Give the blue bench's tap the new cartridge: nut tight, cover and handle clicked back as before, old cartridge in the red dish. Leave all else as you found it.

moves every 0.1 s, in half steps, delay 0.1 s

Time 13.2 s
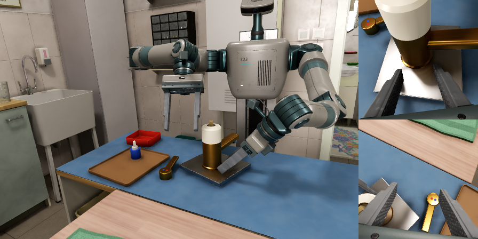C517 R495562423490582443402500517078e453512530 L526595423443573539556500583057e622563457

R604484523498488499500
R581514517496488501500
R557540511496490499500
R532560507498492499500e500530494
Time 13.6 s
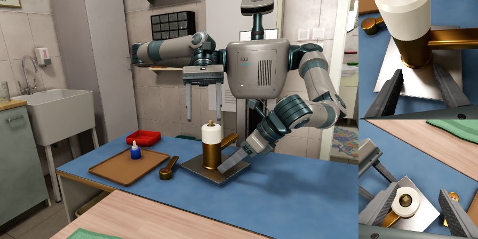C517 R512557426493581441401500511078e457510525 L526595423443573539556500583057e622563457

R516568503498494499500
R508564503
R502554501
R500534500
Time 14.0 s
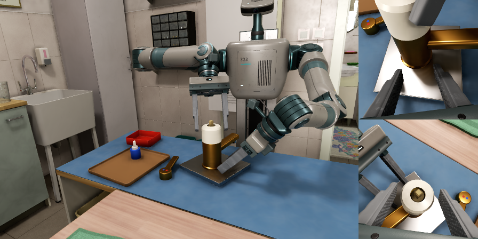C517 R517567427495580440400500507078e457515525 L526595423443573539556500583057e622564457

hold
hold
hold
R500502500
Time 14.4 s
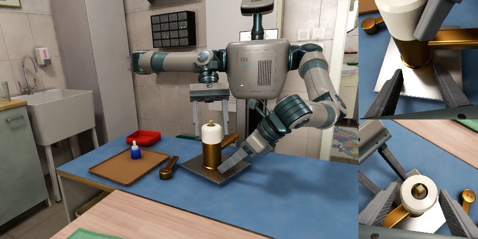C517 R517571427496580440400500507078e457518524 L526595423443573539556500583057e622564457

hold
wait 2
R500500500500500500460
R500500500500500500460
R500500500500500500460
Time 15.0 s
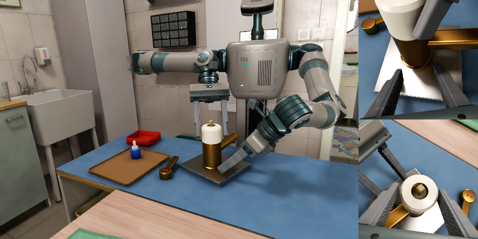C517 R517572427496580440400500507061e457518524 L526595423443573539556500583057e622564457

R500500500500500500490
R500492500500500500490
R500480500500500500490
R500464500
R500444500
R499430502
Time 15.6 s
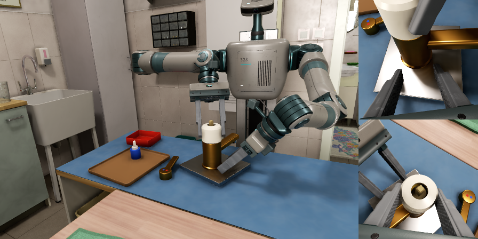C517 R517569427496580440400500507060e457518525 L526595423443573539556500583057e622564457

R500442500e506460500
R494440504502502501500e502460505
R487436514502506501500
R473448535502508501500
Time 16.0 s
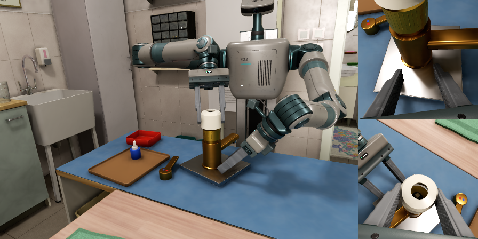C517 R516559428495580440400500507060e457511525 L526595423443573539556500583057e622564457

R455470559500510500500
R441506579500512500500
R432540589501514498500
R432572589501514498500
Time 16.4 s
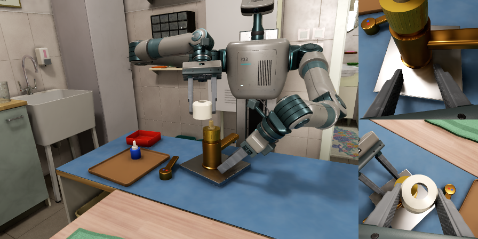C517 R510555437492580440401500513060e453508532 L526595423443573539556500583057e622564457

R437596584503516499500e451552568
R445612574502516501500e458556560
R451620568502516501500e465560554
R457624559500514500500e474564546
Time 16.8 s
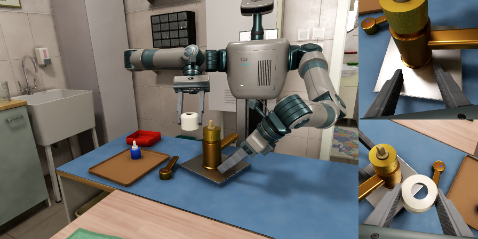C517 R500569450487580441402500522060e444515543 L526595423443573539556500583057e622563457

R461624552500514500500
R471614541502512501500
R483594526502510501500
R491574514
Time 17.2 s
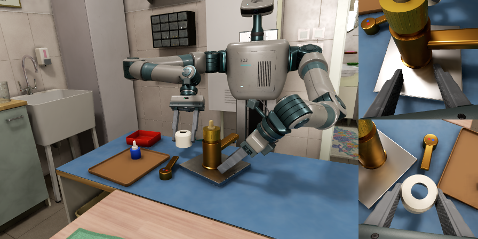C517 R494589458483580443404500529060e441526550 L526595423443573539556500583057e622564456

R496552505
R497534501
R500518500
hold
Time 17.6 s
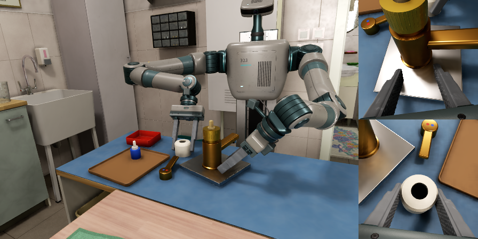C517 R493597459482580443405500531060e440532551 L526595423443573539556500583057e622564456

hold
R500502500500500500500
hold
hold
R500502500500500500518
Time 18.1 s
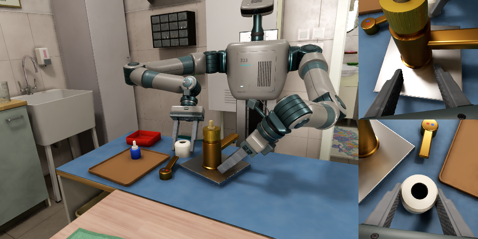C517 R493597459482580443405500531060e440532551 L526595423443573539556500583057e622564456

hold
hold
hold
R500492500
R500478500
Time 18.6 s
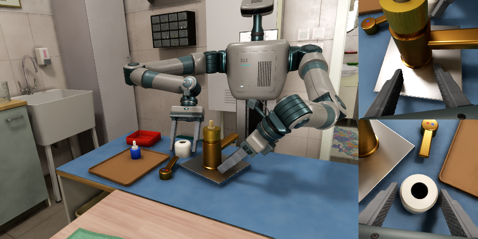C517 R493597459482580443405500531078e440532551 L526595423443573539556500583057e622564456

R500454500503508499500
R498432499507522498500
R502416494513542494500e530444436 Le496512505
R506412487520566490500e552434404
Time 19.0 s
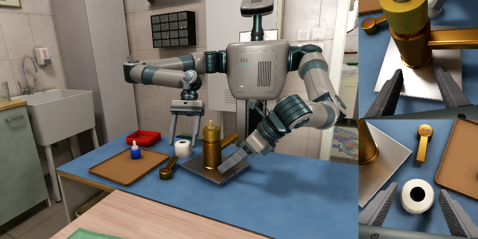C517 R493590459479581446407500537078e441530550 L526595423443573539556500583057e622564456

R516412478522582484500e572436383
R527418469524592481500e587440373
R536424462522596478500e594442380
R542430457520596477500e600418393
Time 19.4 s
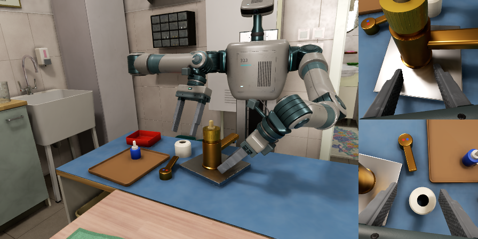C517 R495577456467589468432501573078e450520534 L526595423443573539556500583057e622564456

R545438454517596474500e595414412
R547444450512596472500e593416426
R551450443505596472500e590434434
R557456431501596471500e586458439
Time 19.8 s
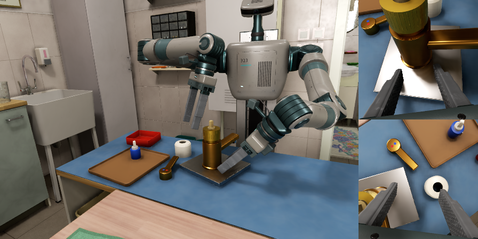C517 R502567448471595494479500598078e465507518 L526595423443573539556500583057e622564456

R562466424497594472500
R563478422494590473500
R554492430491580476500
R542506445492570480500
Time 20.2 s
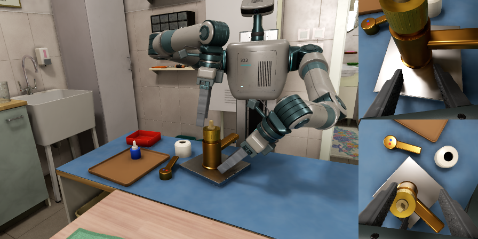C517 R511562436486599504530500595078e478502508 L526595423443573539556500583057e622564457

R529522459489562482500
R520538473489558483500
R510546484490548486500
R505548491492532491500
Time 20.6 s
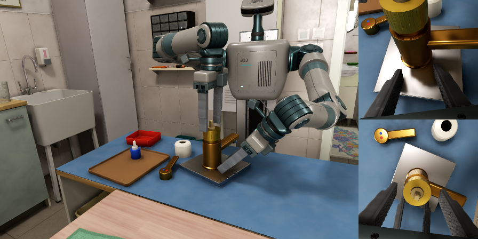C517 R516565430497600502561500579078e482505505 L526595423443573539556500583057e622564457

R501538496
hold
R500512500
hold
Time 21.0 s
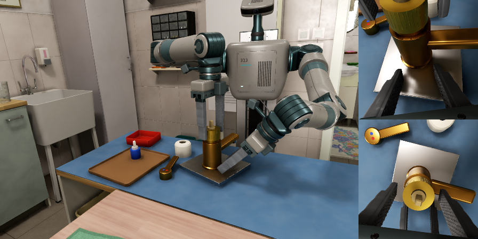C517 R517571429500600500569500573078e480509505 L526595423443573539556500583057e622564457

hold
hold
R500500500500500500460
R500500500500500500460
R498500499500500500460
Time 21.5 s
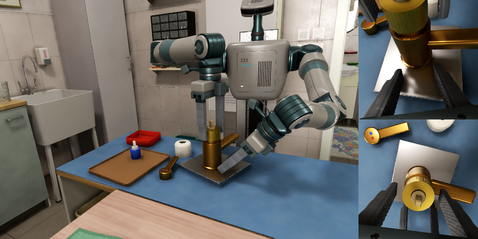C517 R517571429500600500569500573066e479509505 L526595423443573539556500583057e622564457

R498500499500500500490
R498500499500492500490
R498500499500454500490
R498500499500410500500
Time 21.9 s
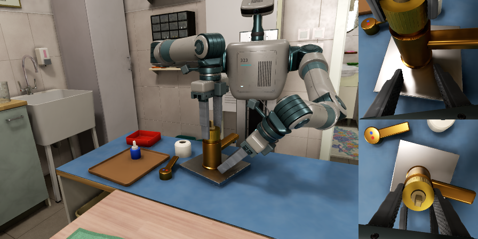C517 R517571429500600500567500574053e479509505 L526595423443573539556500583057e622564457

R498500499500376500500
R498500499500358500500
R498500499500352500500
R498500499500350500500
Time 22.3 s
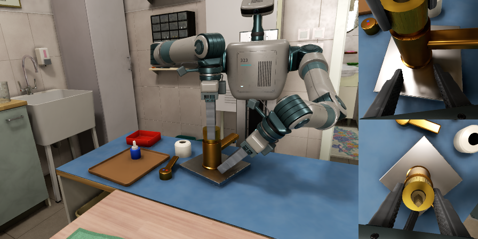C517 R517571429500600500508500600053e479510505 L526595423443573539556500583057e622564457

R498500499500350500500
R498502499500350500500
R499502497500350500500
R499502497500350500500
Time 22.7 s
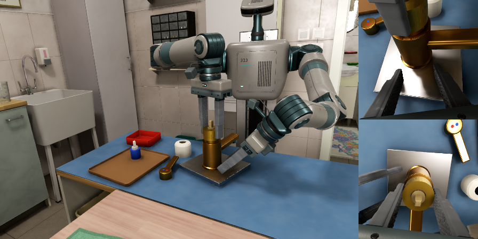C517 R517571429500600500432500573053e479512505 L526595423443573539556500583057e622564457

R499502497500348500500
R499502497500348500500
R499502497500348500500
R499502497500350500500
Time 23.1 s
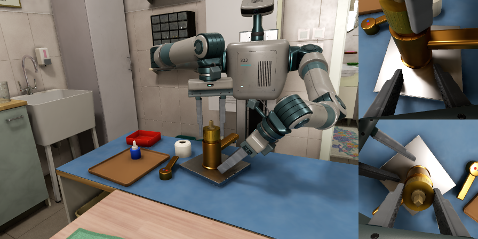C517 R517571429500600500400500499053e479513505 L526595423443573539556500583057e622564457

R499502497500350500500
R501502498500350500500
R501502498500348500500
R501502498500348500500
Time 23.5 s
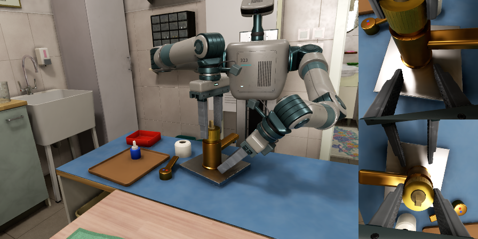C517 R517571429500600500432500426053e479514505 L526595423443573539556500583057e622564457

R501502498500348500500
R501502498500348500500
R503502499500350500500
R503502499501350498500
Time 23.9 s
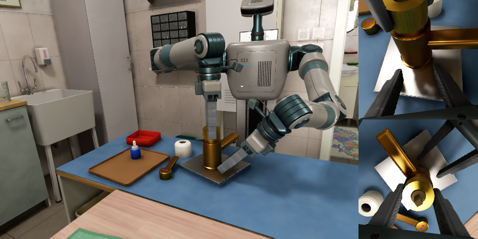C517 R517571429500600500509500400053e479515505 L526595423443573539556500583057e622564456

R503502499501350498500
R503502499501348498500
R502502501501348498500
R502504501500348500500
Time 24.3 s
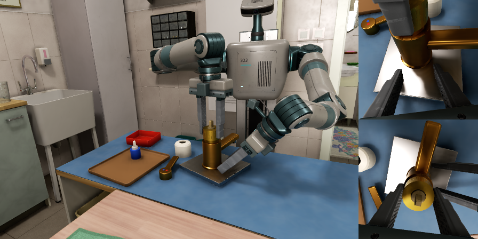C517 R517571429500600500579500439053e479516504 L526595423443573539556500583057e622564456

R500504500500348500500
R500504500500356500500
R500504500500396500500
R500504500500440500500
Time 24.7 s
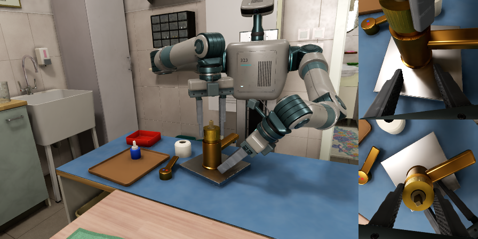C517 R517571429500600500599500515053e479516504 L526595423443573539556500583057e622564457

hold
hold
hold
hold
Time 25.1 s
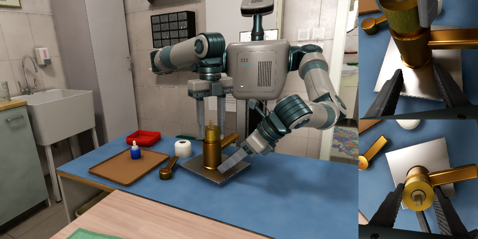C517 R517571429500600500595500532053e479517504 L526595423443573539556500583057e622564457

R500504500500516500512
R498504499500536500500
R498502499500574500500
R497500501500606500500
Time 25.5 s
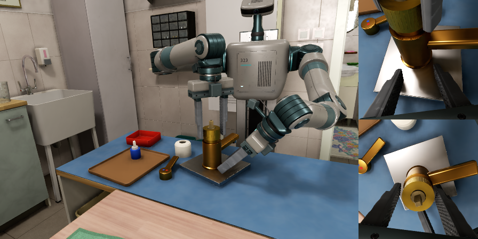C517 R517571429500600500598500522065e479517504 L526595423443573539556500583057e622564457

R499500502500630500500e502490501
R499500502500642500500
R500500500500646500500
R498500499500648500500
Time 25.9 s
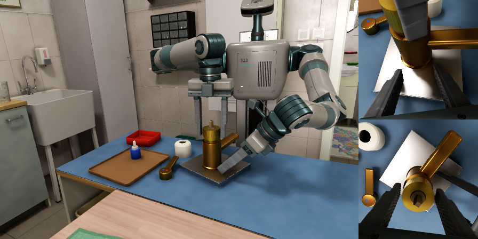C517 R517571429499600500589500454065e479516504 L526595423443573539556500583057e622564456

R498500499500648500500
R498500499500648500500
R500500500500648500500
R500500500500648500500
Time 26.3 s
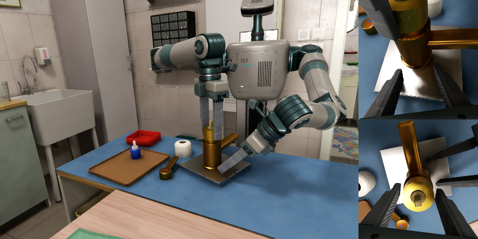C517 R517571429500600500528501404065e479515504 L526595423443573539556500583057e622564456

R500500500500648500500
R498500499498648499500
R498500499498648499500
R498500499500648500500
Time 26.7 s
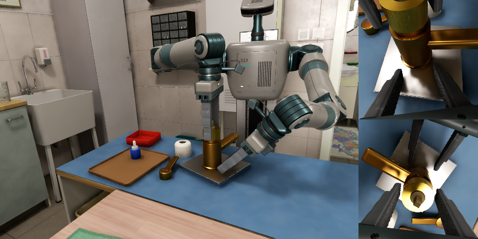C517 R517571429500600500449500414065e480514504 L526595423443573539556500583057e622564456

R500500500500646500500
R500500500500646500500
R500502500500648500500
R499502502500648500500
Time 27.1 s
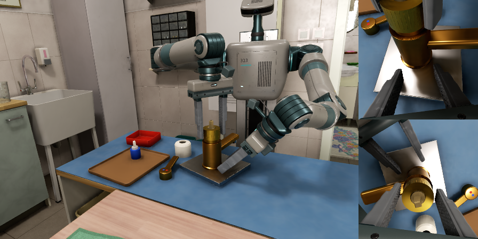C517 R517571429500600500403500477065e479514505 L526595423443573539556500583057e622564456

R500502500500648500500
R500500500500648500500
R498500499500648500500
R498500499500648500500
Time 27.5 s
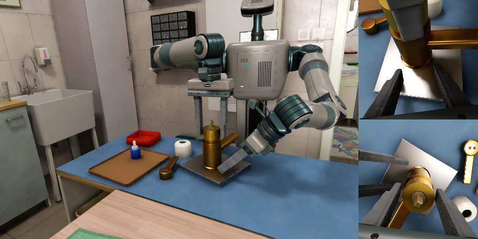C517 R517571429500600500416500555065e479513505 L526595423443573539556500583057e622564456

R498500499500648500500e505488498
R500500500500648500500
R500500500502648501500
R499500502500648500500
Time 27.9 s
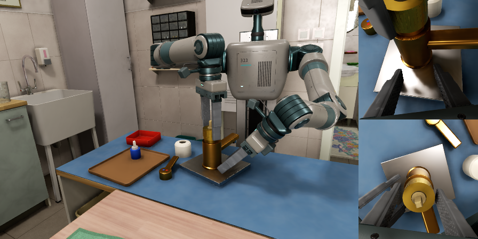C517 R517571429500600500483500598065e479511505 L526595423443573539556500583057e622564456

R500500500500648500500
R498500499500640500500
R498500499500602500500
R500500500500560500500
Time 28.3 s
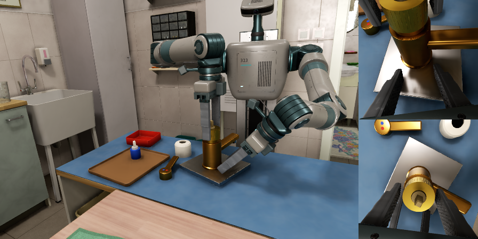C517 R517571429500600500558500582065e479510505 L526595423443573539556500583057e622564456

hold
hold
hold
hold
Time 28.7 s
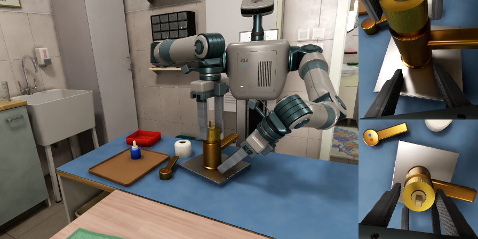C517 R517571429500600500571500570065e479509505 L526595423443573539556500583057e622564456

R498500499500452500460
R498500499500406500460
R497502501500370500460
R498502499500356500490
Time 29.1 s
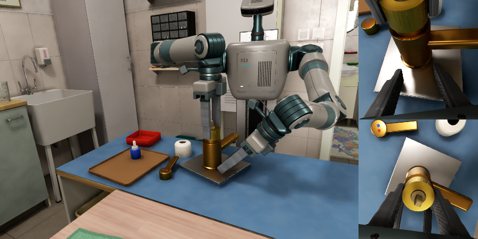C517 R517571429500600500548500588052e479510505 L526595423443573539556500583057e622564457

R498502499500352500490
R496502499500350500490
R496502499500348500500
R496502499500348500500
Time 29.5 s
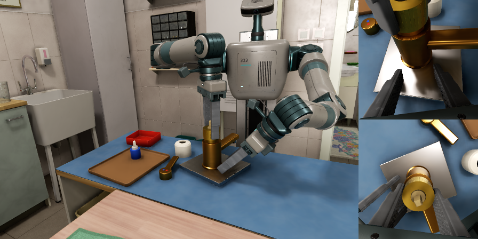C517 R517571429500600500470500595052e479511505 L526595423443573539556500583057e622564457

R497502497500348500500
R497502497500348500500
R497502497500348500500
R497502497500348500500
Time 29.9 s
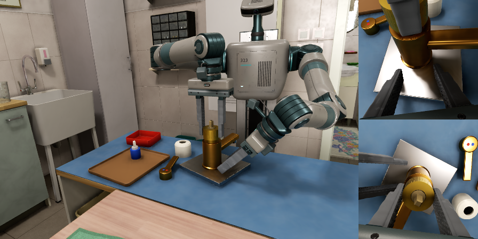C517 R517571429500600500409500542052e479513505 L526595423443573539556500583057e622564457

R499502497500350500500
R499502497500350500500
R499502497500348500500
R499502497500348500500
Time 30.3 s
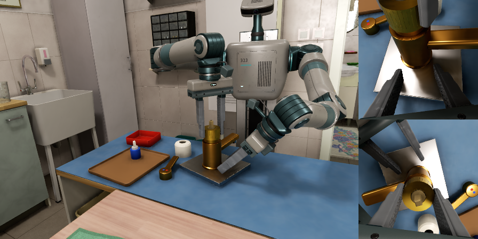C517 R517571429500600500408500461052e479514505 L526595423443573539556500583057e622564457

R499502497500348500500
R501502498500348500500
R501502498500348500500
R501502498500348500500
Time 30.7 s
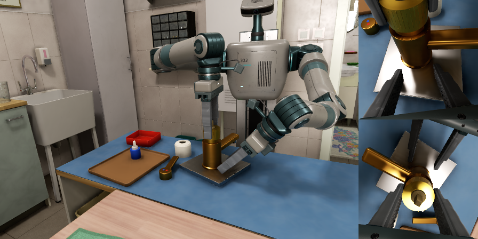C517 R517571429500600500467500406052e479515505 L526595423443573539556500583057e622564456

R501504498500348500500
R501504498500348500500
R501504498500348500500
R500504500500348500500
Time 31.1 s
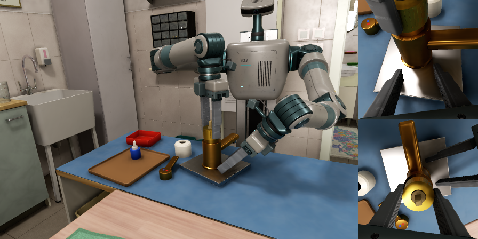C517 R517571429500600500548500412052e479516504 L526595423443573539556500583057e622564456

R500504500500348500500
R500504500500348500500
R500504500500348500500
R500504500500356500500
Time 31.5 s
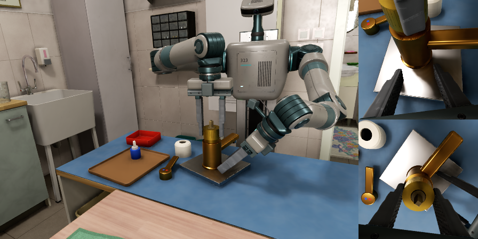C517 R517571429500600500597500476052e479516504 L526595423443573539556500583057e622564456

R500504500500396500500
R500504500500440500500
hold
hold
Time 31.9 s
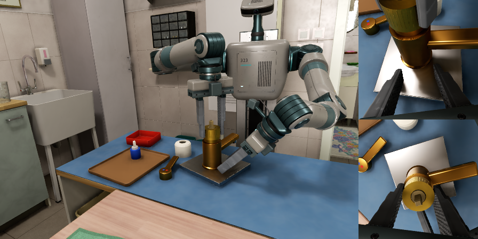C517 R517571429500600500595500530052e479517504 L526595423443573539556500583057e622564456

hold
hold
R498504499500546500512
R498504499500594500500
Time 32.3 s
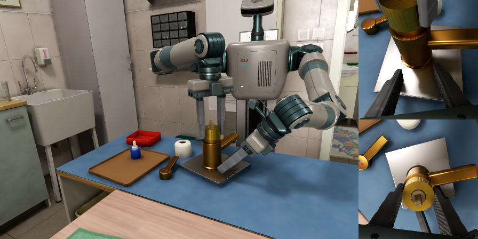C517 R517571429500600500595500532052e479517504 L526595423443573539556500583057e622564456

R498504499500630500500
R499502502500644500500e503492499
R499500502500648500500
R499500502500650500500
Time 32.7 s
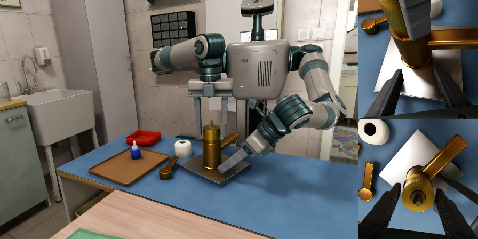C517 R517571429500600500594500466064e479516504 L526595423443573539556500583057e622564457

R498500499500652500500
R498500499500652500500
R500500500500652500500
R500500500500652500500
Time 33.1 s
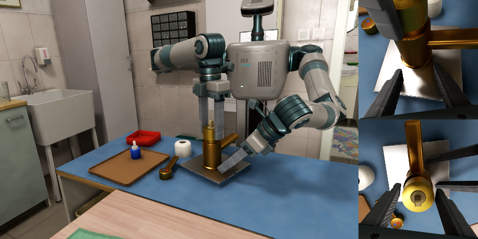C517 R517571429500600500538500407064e479515504 L526595423443573539556500583057e622564456

R500500500500652500500
R498500499500652500500
R498500499500652500500
R498500499500652500500
